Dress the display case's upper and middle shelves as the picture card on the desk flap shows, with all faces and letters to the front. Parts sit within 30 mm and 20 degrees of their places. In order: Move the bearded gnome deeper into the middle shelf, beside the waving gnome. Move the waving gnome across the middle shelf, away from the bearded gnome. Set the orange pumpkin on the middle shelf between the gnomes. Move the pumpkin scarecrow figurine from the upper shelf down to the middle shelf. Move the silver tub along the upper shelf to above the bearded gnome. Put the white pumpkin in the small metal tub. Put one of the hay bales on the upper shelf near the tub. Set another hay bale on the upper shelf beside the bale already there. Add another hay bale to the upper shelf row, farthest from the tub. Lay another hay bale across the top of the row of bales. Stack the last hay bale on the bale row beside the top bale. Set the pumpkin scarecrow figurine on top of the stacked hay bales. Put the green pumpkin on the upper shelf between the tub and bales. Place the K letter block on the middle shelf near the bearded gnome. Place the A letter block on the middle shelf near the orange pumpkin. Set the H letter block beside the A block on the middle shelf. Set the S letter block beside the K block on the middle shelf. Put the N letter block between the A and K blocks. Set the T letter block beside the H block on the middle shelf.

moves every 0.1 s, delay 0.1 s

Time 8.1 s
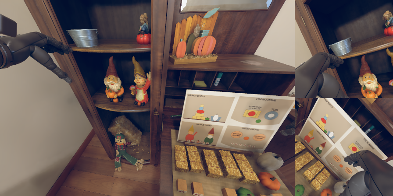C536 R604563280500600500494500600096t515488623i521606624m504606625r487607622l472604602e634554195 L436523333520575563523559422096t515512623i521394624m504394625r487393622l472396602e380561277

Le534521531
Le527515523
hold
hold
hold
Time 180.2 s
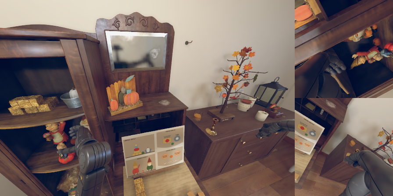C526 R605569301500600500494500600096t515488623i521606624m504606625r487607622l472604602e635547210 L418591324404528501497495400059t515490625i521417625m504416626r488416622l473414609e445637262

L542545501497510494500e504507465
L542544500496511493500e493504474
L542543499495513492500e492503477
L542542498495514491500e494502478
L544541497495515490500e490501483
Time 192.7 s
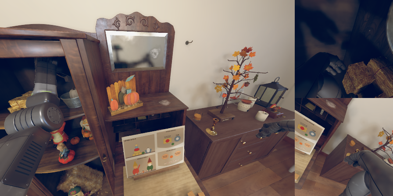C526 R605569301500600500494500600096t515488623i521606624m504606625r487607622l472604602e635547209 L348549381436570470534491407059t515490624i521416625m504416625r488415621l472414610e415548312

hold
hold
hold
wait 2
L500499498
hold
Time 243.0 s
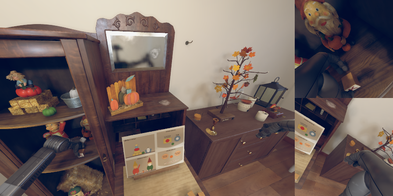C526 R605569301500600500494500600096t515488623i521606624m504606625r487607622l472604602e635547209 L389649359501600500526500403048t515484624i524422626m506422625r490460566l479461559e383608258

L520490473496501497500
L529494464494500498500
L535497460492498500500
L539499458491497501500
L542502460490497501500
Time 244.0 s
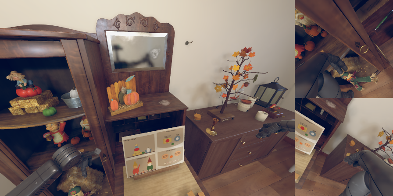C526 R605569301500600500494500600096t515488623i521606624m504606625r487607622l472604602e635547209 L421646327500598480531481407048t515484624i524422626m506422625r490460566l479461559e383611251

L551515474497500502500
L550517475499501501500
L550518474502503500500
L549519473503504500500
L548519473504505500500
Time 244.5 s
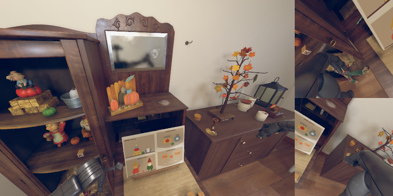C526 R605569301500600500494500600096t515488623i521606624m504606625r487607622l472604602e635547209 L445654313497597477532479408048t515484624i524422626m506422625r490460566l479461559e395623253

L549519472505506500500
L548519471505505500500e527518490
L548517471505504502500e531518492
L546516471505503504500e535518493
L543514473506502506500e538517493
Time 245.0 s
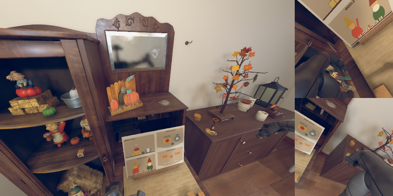C526 R605569302500600500494500600096t515488623i521606624m504606625r487607622l472604602e635547210 L469663299494599486525488404048t515484624i524422626m506422625r490460566l479461559e409632248

L534513478506501507500e533513492
L521510486506500506500e526509490
L509507493504499505500e516505491
L502503498
hold
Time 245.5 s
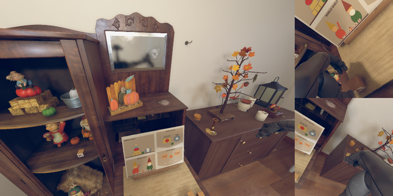C526 R605569302500600500494500600096t515488623i521606624m504606625r487607622l472604602e634547210 L483668290484599495524500403048t515484624i524422626m506422625r490460566l479461559e423638244

hold
hold
L497510501e499501490
L495521501500499500500e498501481
L493527500e496500481
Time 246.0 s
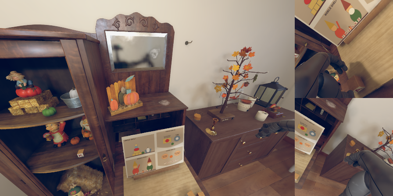C526 R605569302500600500494500600096t515488623i521606624m504606625r487607622l472604602e635547210 L482672290483598495525500403048t515484624i524422626m506422625r490460566l479461559e423639240

L494526500e494498489
L495523500e494498494
L496518500e495499497
L497510500
hold
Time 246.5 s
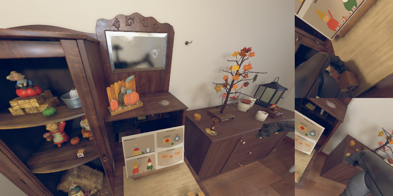C526 R605569302500600500494500600096t515488623i521606624m504606625r487607622l472604602e635547210 L480682290483598496525500403048t515484624i524422626m506422625r490460566l479461559e422638237

hold
hold
Lt500494500i500506500m500505500
Lt500489500i500512500m500511500
Lt500489500i500512500m500512500
Lt500497500i500502500m500501500
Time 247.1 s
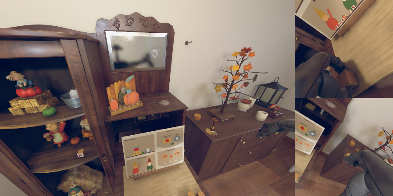C526 R605569302500600500494500600096t515488623i521606624m504606625r487607622l472604602e635547210 L480682290483598496525500403033t515477624i524430626m506429625r490460566l479461559e421638237

Lt501493498i499502499m500501499r500500498l500499499
Lt502487497i499505498m500503498r500500497l501500497
Lt501487497i499507498m500506498l501499497
Lt501487497i499509498m500507498r500500497
L500495501i499508498r500500497l501499498
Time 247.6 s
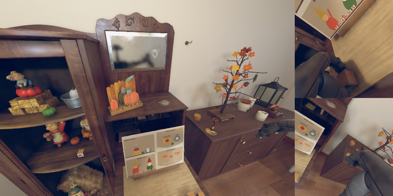C526 R605569302500600500494500600096t515488623i521606624m504606625r487607622l472604602e635547210 L480682290483598496525500403029t515475624i524431625m507430625r490460563l479460556e421638237

L500487501r500500497l500500498
L499481501r500500497l500500498
L499481501
L499487501r500499497l500499498
L499493501
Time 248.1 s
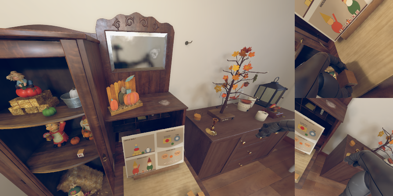C526 R605569302500600500494500600096t515488623i521606624m504606625r487607622l472604602e635547210 L480676290483598496525500403029t515475624i524431625m507431625r491460559l479460554e422638238

hold
Lr499499499l500499499
hold
L498499502
L492494506497501498500r500499499l500500499
L484489511494501497500
L470485518
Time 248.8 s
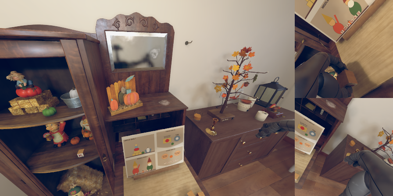C526 R605569302500600500494500600096t515488623i521606624m504606625r487607622l472604602e635547210 L479674290484598494525499403029t515475624i524431625m507431625r490458557l478458551e421638238

L458485524497500499500e467487511
L450486528e460482511
L447487529500499501500e459479509
L447487528501499501500e460476506
L446486528502499501500e460474504
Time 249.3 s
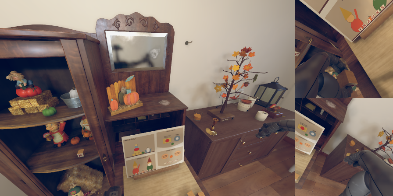C526 R605569302500600500494500600096t515488623i521606624m504606625r487607622l472604602e635547210 L460667301485598490525494403029t515475624i524431625m507431625r490458556l478458551e405631243

L447485528502499502500e462472503
L446484528502499502500e463470503
L446484528502499502500e465467502
L446485527502499502500e467466501
L446484527502499502500
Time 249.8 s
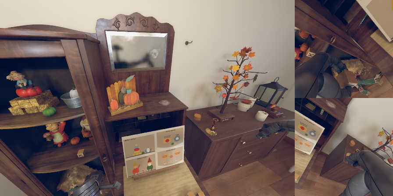C526 R605569301500600500494500600096t515488623i521606624m504606625r487607622l472604602e635547210 L434660314483598492526497404029t515475624i524431625m507431625r490458556l478458551e387617244

L447483526502499501500
L447484526502499501500
L446484528
L447486528501500502500
L447487529
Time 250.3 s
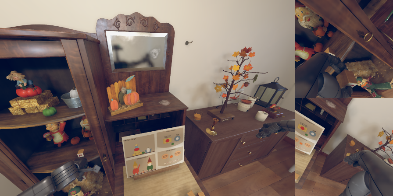C526 R605569302500600500494500600096t515488623i521606624m504606625r487607622l472604602e635547210 L406652328481598495528501404029t515475624i524431625m507431625r490458556l478458551e373597245

L448490529
L448491530
L449493531500500499500
L450496531
L453498530500500499500
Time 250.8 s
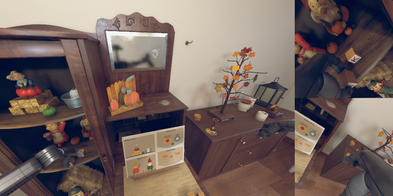C526 R605569301500600500494500600096t515488623i521606624m504606625r487607622l472604602e635547209 L383648341480598495527501404029t515475624i524431625m507431625r490458556l478458551e370590247

L457501527500500499500
L470506520501501498500
L482511512
L493515505500501499500
L498517502
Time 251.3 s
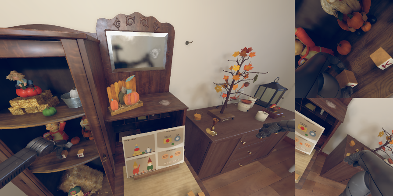C526 R605569301500600500494500600096t515488623i521606624m504606625r487607622l472604602e635547209 L365649352483599496527500404029t515475624i524431625m507431625r490458556l478458551e372592253

L501515501
L501513500
L500507500
hold
L501503500t500486497i500506499m499505499r500499500
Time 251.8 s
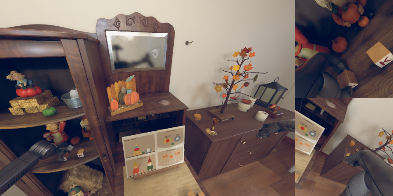C526 R605569301500600500494500600096t515488623i521606624m504606625r487607622l472604602e635547209 L364655353483599496526500403029t515475624i524432625m507431625r490458556l478458551e374596254

hold
hold
L500500501500500500500
hold
hold
hold
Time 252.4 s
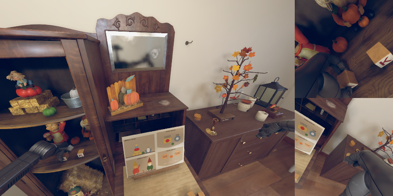C526 R605569301500600500494500600096t515488623i521606624m504606625r487607622l472604602e635547209 L364655353483599496526501404029t514475624i524431625m506430625r490457556l478458551e374596254

L500500501
hold
Lt502486497m500506498
hold
Lt502490498i499505499m500504499
L500502500t500497500i500501500m500501500
L501503500t500501500i500499500m500499500
Lt500501500i500498500m500498500
Lt500502500i500498500m500498500
L500500500t500502500i500498500m500498500
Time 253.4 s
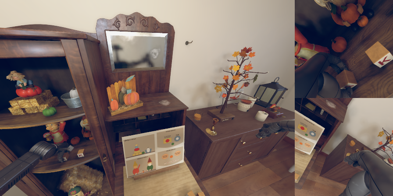C526 R605569301500600500494500600096t515488623i521606624m504606625r487607622l472604602e635547209 L365656353483599496526500404033t514477624i524429625m506428625r490457556l478458551e374596254

Lt500506500i500494500m500494500r500501502l500501501
Lt501507500i500494500r500503503l500501504
Lm500496500r500503504l500501503
Lr500501506l501501505
Li499499500r500500505
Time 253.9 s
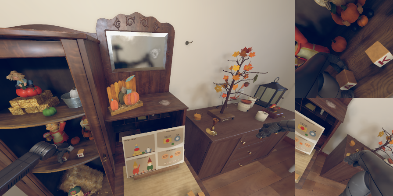C526 R605569301500600500494500600096t515488623i521606624m504606625r487607622l472604602e635547209 L365656353483599496526500404047t515484624i524423625m506422625r490460560l478460554e374596254

Lr500500504l500500503
Ll500500502
Lr500500502
hold
L500499501l501500501
L500497501
L500489500
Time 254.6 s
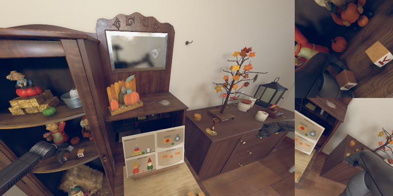C526 R605569301500600500494500600096t515488623i521606624m504606625r487607622l472604602e635547209 L365656353483599496526500404048t515485624i523422625m506422625r490460566l479460559e374596254

L501480500
L501475500
L505475498501501500500
L515481492502502499500
L527488485503502498500
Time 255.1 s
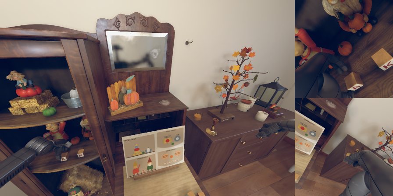C526 R605569301500600500494500600096t515488623i521606624m504606625r487607622l472604602e635547209 L366647352483599497525502403048t515485624i523422625m506422625r490460566l479460559e372592253

L539493478503502498500
L548495474503502498500
L553497473503503497500
L555498474503503497500
L554499475503503497500
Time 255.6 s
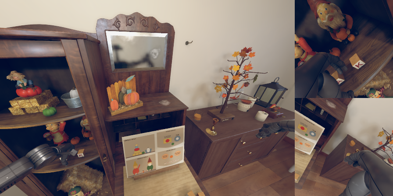C526 R605569301500600500494500600096t515488623i521606624m504606625r487607622l472604602e635547210 L387644341487599504522506403048t515485624i523422625m506422625r490460566l479460559e368585244

L555499477502503498500
L556499479502504498500
L556499481502505498500
L556499484501505498500
L555498486500505499500
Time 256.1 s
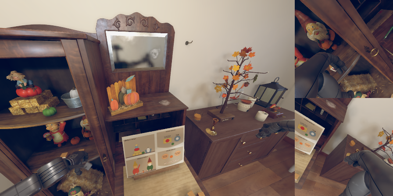C526 R605569302500600500494500600096t515488623i521606624m504606625r487607622l472604602e635547210 L414643330490599509516510402048t515485624i523422625m506422625r490460566l479460559e371594241

L557498489500506499500
L559498491500507500500
L560498494500508500500
L559497496499508500500e537536528
L560498497499507500500e541533530
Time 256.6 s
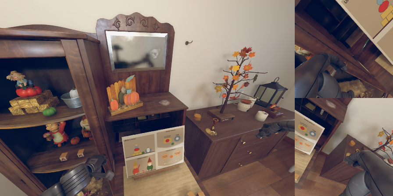C526 R605569301500600500494500600096t515488623i521606624m504606625r487607622l472604602e635547210 L442642325492599510505511401048t515485624i523422625m506422625r490460566l479460559e384613248

L559498497499507500500
L559498497499506500500
L559498498499506500500
L557498498499506500500
L553498498499506500500
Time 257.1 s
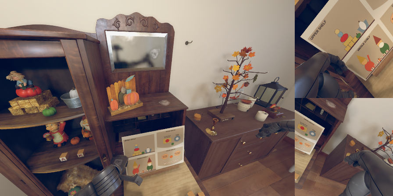C526 R605569301500600500494500600096t515488623i521606624m504606625r487607622l472604602e635547209 L472641323492599510494509401048t515485624i523422625m506422625r490460566l479460559e406627262

L541498498500505500500e534507518
L528499499500504500500
L513499500
hold
hold
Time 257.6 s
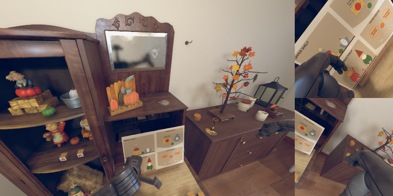C526 R605569301500600500494500600096t515488623i521606624m504606625r487607622l472604602e635547210 L487640322492599510488509401048t515485624i523422625m506422625r490460566l479460559e422631269

hold
hold
B499499495
B497496483
B495493467
B493490452
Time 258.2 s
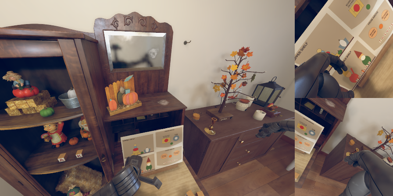C526 R605569301500600500494500600096t515488623i521606624m504606625r487607622l472604602e635547209 L487641322493599509488509401048t515485624i523422625m506422625r490460566l479460559e422631269

B491488440
B489487433
B489486431
B489486432
L498500500 B491488440
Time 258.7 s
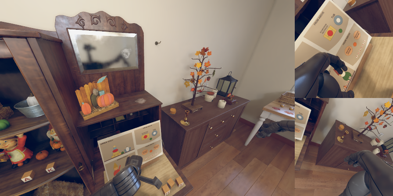C526 R605569301499600500494500600096t515488623i521606624m504606625r487607622l472604602e634547209 L487640322492599510488509401048t515485624i523422625m506422625r490460566l479460559e421631269

B492491451
B495493466
B497496482
hold
hold
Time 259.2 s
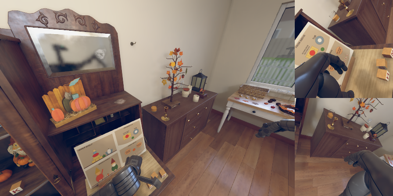C526 R605569302500600500494500600096t515488623i521606624m504606625r487607622l472604602e634547211 L487640322492599510488509401048t515485624i523422625m506422625r490460566l479460559e421631270

hold
hold
hold
R499500500 L500500500
R499505501e499501498 L499505501e508512491
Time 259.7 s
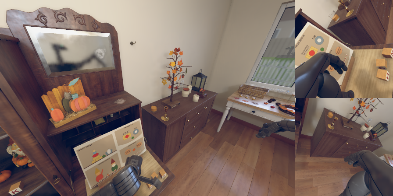C526 R605569301500600500494500600096t515488623i521606624m504606625r487607622l472604602e635547209 L487641322493599510488509401048t515485624i523422625m506422625r490460566l479460559e422631269

R498513501e497505496 L499514501e515526483
R499522501e496510494 L499524500e519536478
R499528501e496513494 L499528500e518537477
R499527501e496514495 L499527500e517534479
R499525501e496515496 L499525501e516532482
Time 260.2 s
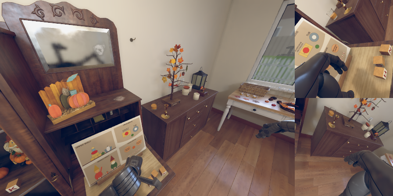C526 R605571301500600500494500600096t515488623i521606624m504606625r487607622l472604602e633544206 L487642321493599509488508401048t515485624i523422625m506422625r490460566l479460559e429638258

R499521501e497516497 L499522501e517531486
R498517501e497517498 L499518501e520530488
R498510501e497513499 L499511501e522525488
Le517513491
hold
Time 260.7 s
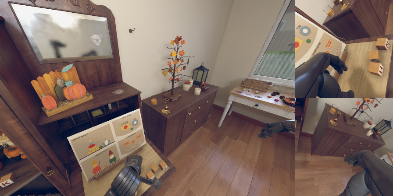C528 R605569298500600500493500600096t515488623i521606624m504606625r487607622l472604602e632540203 L487640318493599510488509401048t515485624i523422625m506422625r490460566l479460559e436639250

L499499501
hold
hold
Le497499503
L500500501e484495515
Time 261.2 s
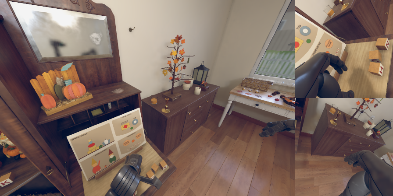C528 R605568298500600500494500600096t515488623i521606624m504606625r487607622l472604602e631539202 L487640318493599510488509401048t515485624i523422625m506422625r490460566l479460559e438640249

Le471490529
Le465485537
Le466481538
Le469478538
Le472476537
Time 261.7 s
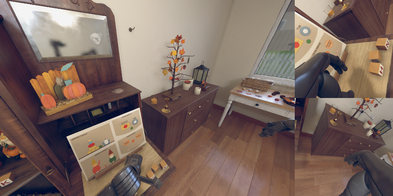C528 R605568298500600500494500600096t515488623i521606624m504606625r487607622l472604602e632539202 L487640318492599510488509401048t515485624i523422625m506422625r490460566l479460559e425634262

Le475474536
Le478471535
Le481469534
Le484468533
Le487466532
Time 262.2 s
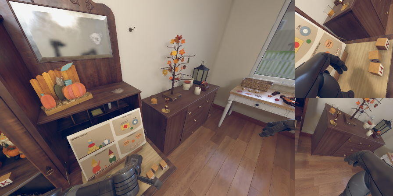C528 R605568298500600500494500600096t515488623i521606624m504606625r487607622l472604602e631539202 L487640318492599510488509401048t515485624i523422625m506422625r490460566l479460559e414621279

Le490466530
Le492464529
Le495463528
Le497462527
Le500462525
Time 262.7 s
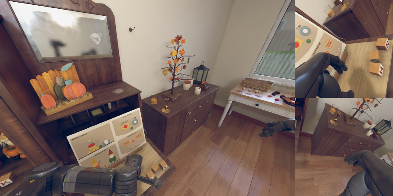C528 R605568298500600500494500600096t515488623i521606624m504606625r487607622l472604602e631539202 L487640318492599510488509401048t515485624i523422625m506422625r490460566l479460559e408600296

Le503461524
Le505459523
Le508459522
L498497504501498499500e507466516
L496493512504496498500e502479508
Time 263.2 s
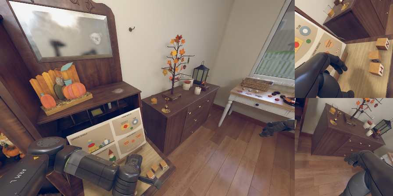C528 R605568298500600500494500600096t515488623i521606624m504606625r487607622l472604602e631539202 L487639318493599510488509401048t515485624i523422625m506422625r490460566l479460559e410584305

L497489522505494496500e498489502
L501486532505494495500e497493501
L514488535503495495500e510496505
L530495532501494497500e531501512
L543505526498491499500e550509516
